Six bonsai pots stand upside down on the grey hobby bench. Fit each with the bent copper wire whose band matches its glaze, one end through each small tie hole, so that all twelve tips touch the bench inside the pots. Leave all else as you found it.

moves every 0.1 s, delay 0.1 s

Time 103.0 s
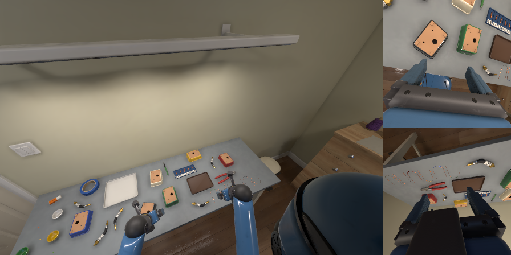C539 R553691341495589545405510470094e548655237 L453702313502591542589479541094e448657209 E480539

hold
E504510
E514534
E525562
E532578
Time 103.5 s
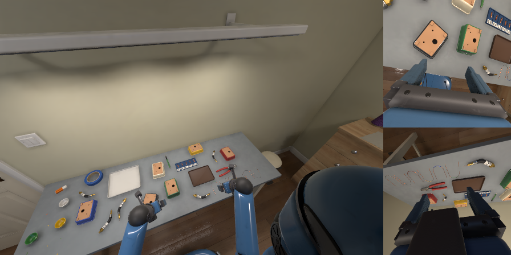C546 R558689340498589545404510474094e548653236 L457699317504591542590479537094e447654213 E483546

E529570
E518545
hold
hold
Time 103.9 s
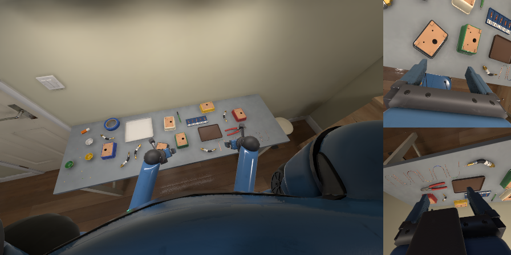C559 R569685338502589545402510484094e549649236 L466695325508591542594479528094e445650222 E489560

hold
hold
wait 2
R505502506501500500462 L493500502500498499500
R510506513501500499500 L483500505500495498500
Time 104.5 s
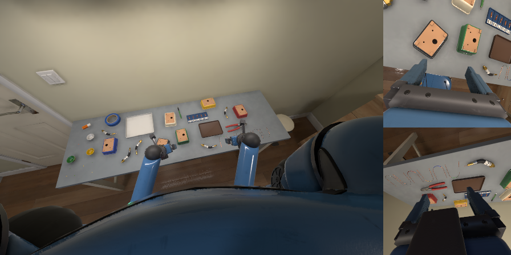C560 R569685339502589546402510484094e549649237 L466695325508591542594478528094e446650223 E489560

R518511521503500498500 L472499509500491496500
R526514527504501498500 L462499510500488495500
R535512528505501498500 L453499509501486495500
R542508526506500498500 L447499508501484496500
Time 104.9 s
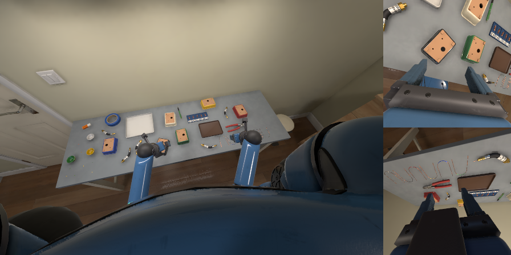C560 R578690348504587550402513485056e550650246 L452695329508590543587472541094e449650224 E489560

R546507523507500499500 L444499504501484496500
R547509520507500500500 L443498500501484496500
R543519516507499503500 L443498496500483498500
R537530513508498505500 L444498493500483499500
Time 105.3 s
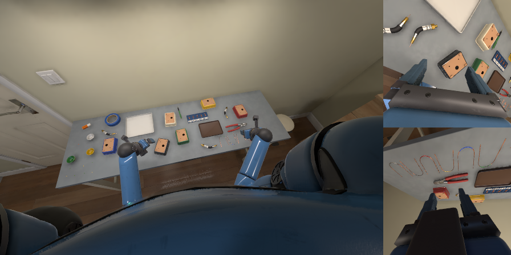C560 R598694358504581558402515486056e555651258 L427694330504589546572466560094e451651228 E489560

R531538511509497508500 L445497489501483499500
R525541508509497511500 L445497485500483499500
R517537504507498509500 L445497481500483500500
R509529502505499505500 L447497478500483501500
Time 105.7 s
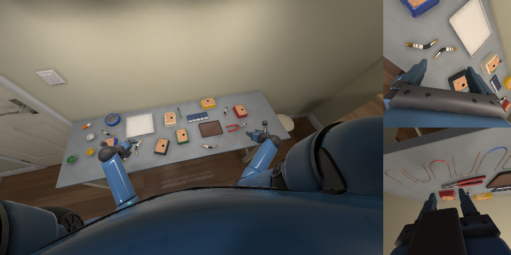C560 R611711363490573568402503483056e564650267 L403693324494589546554464576094e451651232 E489560

R504520500502499503500 L448497474499483502500
R501512499 L449497471499483502500
R499505499 L451496468499483503500
R499503499 L453496466499484503500
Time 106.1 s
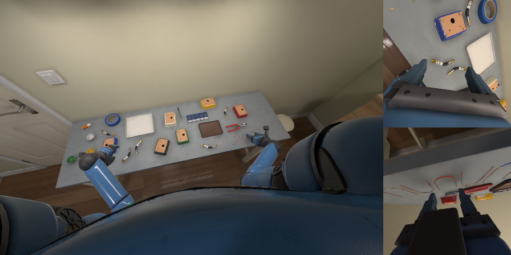C560 R612719363487571569402499482056e567649270 L380692312481588543533465587094e450651234 E489560

R500501500 L456495463499484503500
L458495460499483504500
L460495457498483505500
L463495455498483505500
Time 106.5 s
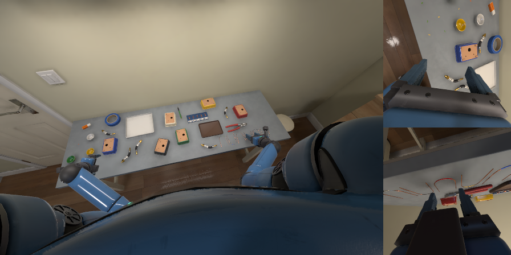C560 R612719363487571569402500482056e567649270 L361690296467588536512467593094e449651236 E489560

L465494453498483505500
L468494451498483505500
L471494449497483506500
L474494449497484506500
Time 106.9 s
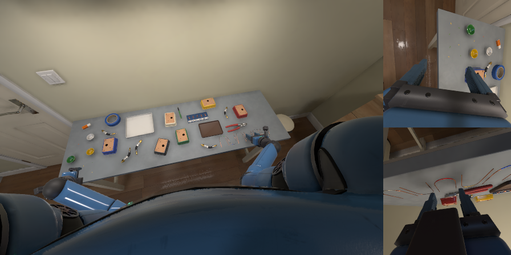C560 R612719363487571569402500482056e567649270 L347688274454586524491469595094e449651236 E489560

L480494454497486505500
L485495462498488504500
L491496473498492504500
L495498484498495503500
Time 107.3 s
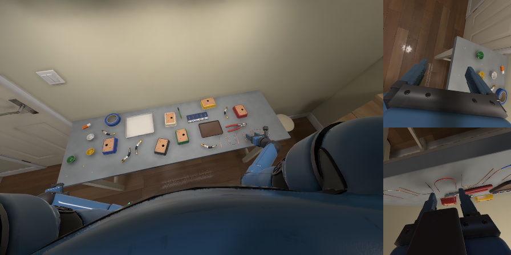C560 R612719363487571569402500482056e567649270 L339686256445583511474470592094e449651236 E489560

L498499493
L499499498
hold
hold
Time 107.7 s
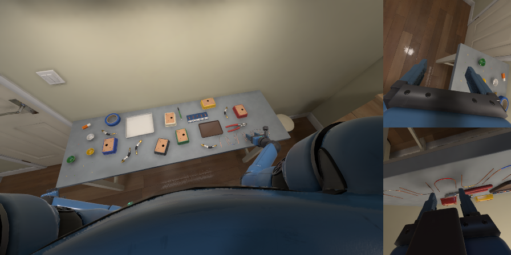C560 R612719363487571569402500482056e567649270 L338685253443582509472471592094e449651236 E489560

R500506500
R501512500
R501510500
R501506500
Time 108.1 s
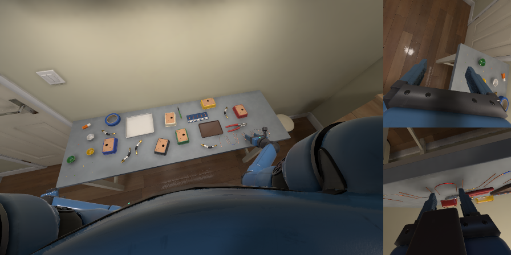C560 R612723363487571569402500482056e568649271 L338685253443582509472471592094e449651236 E489560

R500504500
hold
R499501499
hold
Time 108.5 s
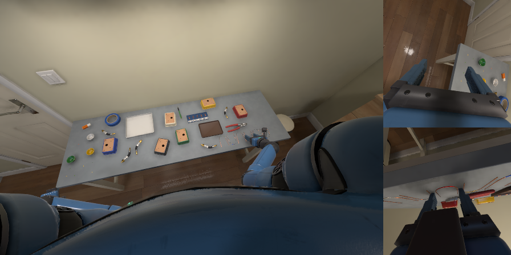C560 R612724363487571570402500482056e568649271 L338685253443582509472471592094e449651236 E489560

R500501500500500500500
hold
R500501500500500500494
hold
R500500500
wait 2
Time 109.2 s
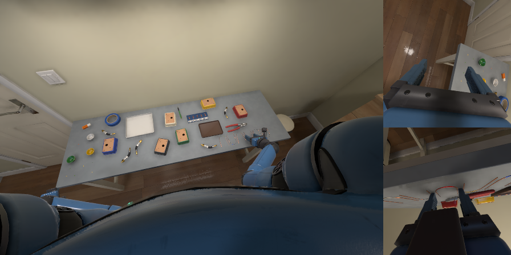C560 R612724363487571570402500482050e568649271 L338685253443582509472471592094e449651236 E489560

hold
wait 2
R500492500
R500484500500500499500
R499478500499498495500
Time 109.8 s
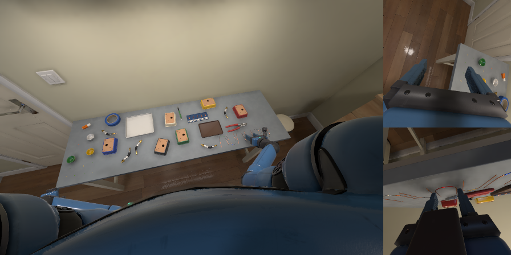C560 R612720363488571570402501482050e567649270 L338685253443582509472471592094e449651236 E489560

R498475500498495489500
R497477502496493481500
R496480503494490476500
R495481503492488474500
